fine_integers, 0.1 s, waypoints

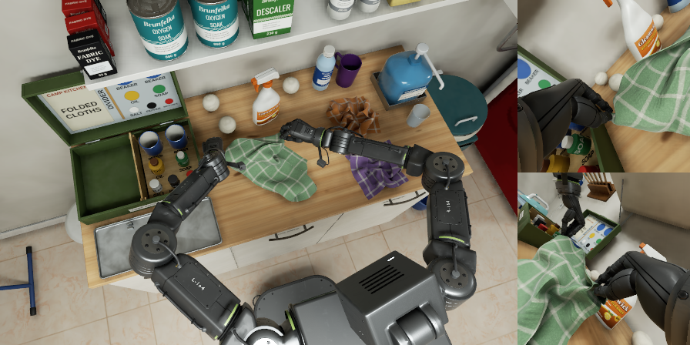R 640 -42 1013, 40 47 -79, 51 60 62, 0, tips 12 31 105, 19 43 106, 1 43 106, -11 38 102, -23 40 92. L 643 177 1012, 13 -2 -99, -98 14 -13, 0, tips 13 -35 104, 18 -44 106, 3 -34 103, -10 -38 102, -23 -40 92. Base. Camera 141 207 2077, 35 -12 -93, -29 -96 1
64003,-4229,101288,9520,26057,9001,0,1240,3091,10547,1877,4332,10591,147,4270,10618,-1083,3794,10238,-2346,3981,9213,64317,17737,101167,-19999,23083,-1513,0,1281,-3471,10423,1821,-4389,10600,335,-3427,10330,-1044,-3842,10240,-2281,-4025,9215,0,0,0

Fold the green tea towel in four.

62993,-4953,103585,9523,26057,9000,0,1648,6195,9057,1518,2443,9692,379,3362,10149,-1078,3776,10232,-2330,4061,9209,63332,17413,103521,-20000,23081,-1521,46,1587,-5902,9143,1593,-2658,9792,378,-3174,10117,-1044,-3836,10241,-2272,-4022,9215,-3,-51,-1
